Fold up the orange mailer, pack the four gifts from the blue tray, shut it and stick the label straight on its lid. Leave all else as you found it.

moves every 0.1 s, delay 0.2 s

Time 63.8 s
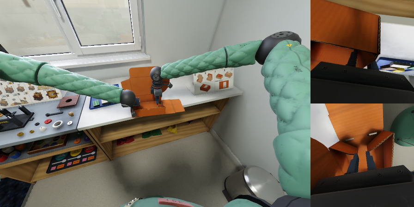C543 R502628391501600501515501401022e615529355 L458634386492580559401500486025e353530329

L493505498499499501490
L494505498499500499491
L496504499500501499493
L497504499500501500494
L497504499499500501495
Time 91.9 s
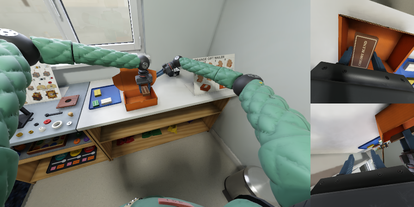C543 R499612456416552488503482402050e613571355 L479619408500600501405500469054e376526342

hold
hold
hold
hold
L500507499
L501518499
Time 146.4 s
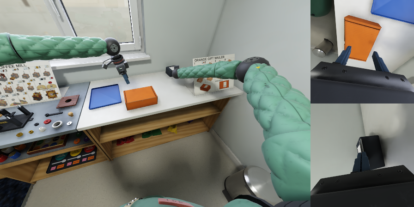C543 R553622508515529595513594469000e610552358 L451594405520598506468500595064e345524318

hold
R501494498
R501486498
R501475498
R499468495e495487502
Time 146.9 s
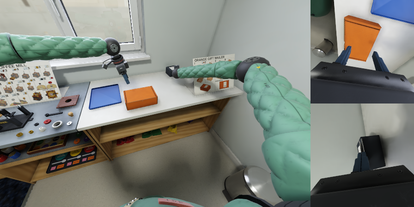C543 R553621508515529595513594469000e610552358 L451594405520598506468500595064e345524318

R494464488e497483501
R487464480e500483499
R476474470e498487500
R466484464
R460493460
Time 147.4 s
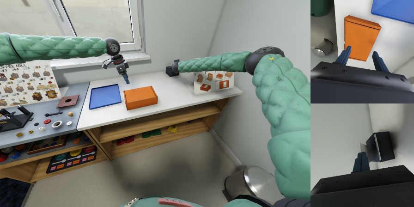C543 R550605502515529594513594469000e614542356 L451593405520598506468500595064e345524318

R460497458500501500500e489500505
R462499456e488498505
R464500454500501500500e488499505
R466501454500501500500e487503506
R467501453500502500500e487503506
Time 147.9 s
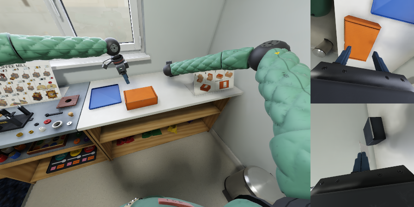C543 R530602481515529594513594469000e614536355 L451594405520598506468500595064e345524318

R468501453e485504507
R468501452e484503507
R467501452500502500500e481504508
R468500454e478504509
R466500452500502500500e475506510
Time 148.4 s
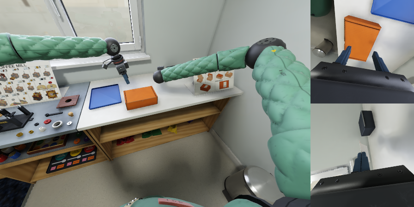C543 R513603457517529594513594468000e610534357 L451594405520598506468500595064e345524319

R468500453e476505509
R467501453500501500500e472506510
R468501453500502500500e472507510
R468500453e469507510
R468500453500502500500e466510510
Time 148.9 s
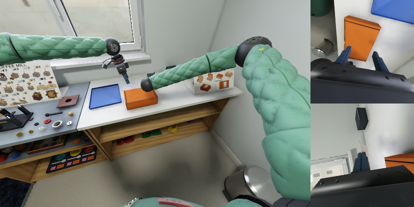C543 R496604433520529594512594468000e600534361 L451593406520598506468500595064e345524319

R468499454e465509509
R469500454500502500500e464511509
R476500463e471511507
R482499472e478510505
R491500485e486506502
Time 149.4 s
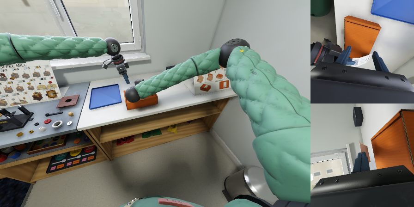C543 R479605409523529593511594468000e584537365 L451594406520598506468500595064e346524319

hold
hold
hold
R502505497500501501500 L509506502499500502495
R503512496500502501500 L519514507499500505486
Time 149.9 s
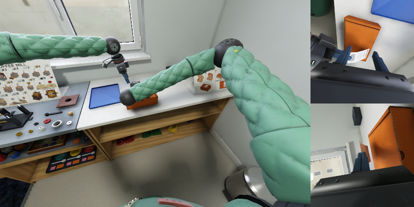C543 R476604404523529593511594468000e578537366 L451593406520598507468500595064e346524319

R504519495 L531524512498500508500e540501536
R504522494 L538530515497501510484e551502542
R504523491 L540534516497501511500e556507543
R503523491 L536536514497500510500e552515538
R502516493 L522533508498500506500e536517526
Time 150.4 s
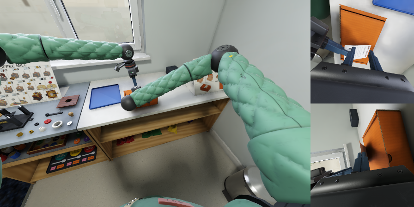C543 R477614402524530592510594467000e577543367 L464605412508600502469500595040e359524331

R500511495 L512531503500500503500e523517517
R500504497 L503527500
L502523499
R501499499 L500513499
L501505499
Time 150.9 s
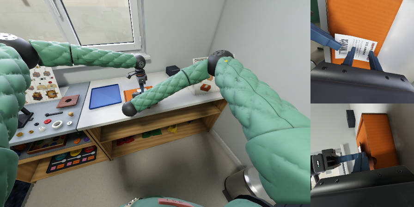C543 R477620399524529592510594468000e575548367 L472622415500600500469500595040e374529342

hold
hold
R502494497501501501514
R503491494501501501518
R506489485
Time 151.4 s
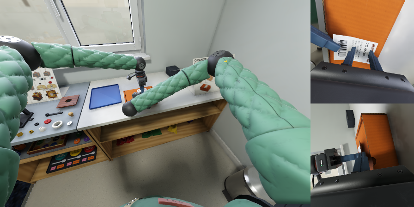C543 R477621399524530592510594467000e575548367 L472623415500600500469500595040e375531343

R510488476500500500500
R520481474495499498500
R531472477489499497500e536479492
R539466484485500495500e547471488
R541464490483499495500e552471484 L501501498
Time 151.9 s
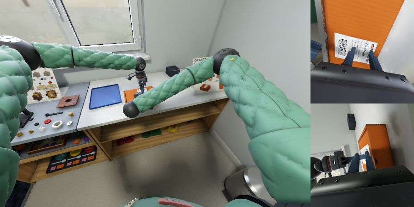C543 R483614391524534591511592463018e580546367 L472623415500600501469499595039e375531343

R534470494485499496500 L502494493
R525477496489500497500 L504487486
R512488496494500498500 L507491476
R504494497 L509500470e500501500
L507509477e504504503
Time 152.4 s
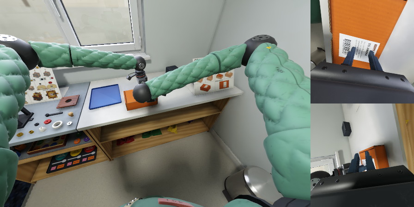C543 R499600387526553581518580442018e601533359 L473621411500600501469499595040e373530341

L504510489
L501506497
hold
hold
L500491498
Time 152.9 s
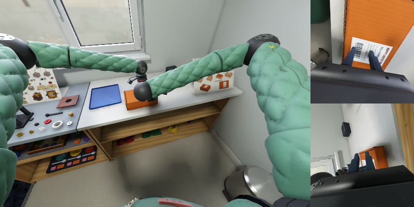C543 R499600386526553580518579441018e603532359 L475624404500600501469499595040e372529341

L498479497
R500498499 L488466489502500498500
L477460479505500497500e468485476
L466463471507500496500e456485466
L463468468508501496500e453491462
L461472468508501496500e452497459
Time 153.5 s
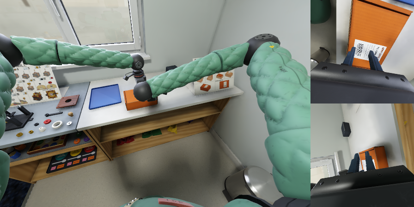C543 R499600386526553580518579441018e603531358 L470612400502600504469497595040e364523334

L463473469508501496500e454500457
L465475470507501496500e458503457
L471478474506500497500e466504462
L483486484
L494494493501500499500
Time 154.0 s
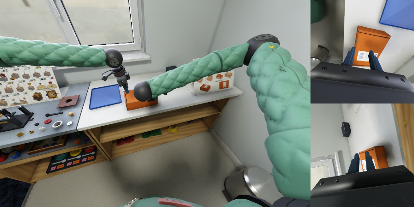C543 R500600387527553580518579441018e604532359 L451598384510598519470485594040e339520311

hold
hold
hold
hold
hold
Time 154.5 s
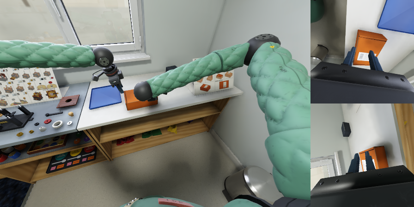C543 R500600387527553580518579441018e604532359 L447595380512597522469483594040e333520304

L501498498
hold
hold
hold
hold
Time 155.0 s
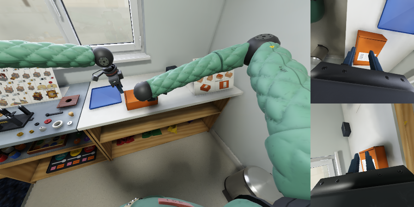C543 R500600387527553580518579442018e604532359 L447595380512597522469483594040e333520304

hold
hold
hold
hold
hold
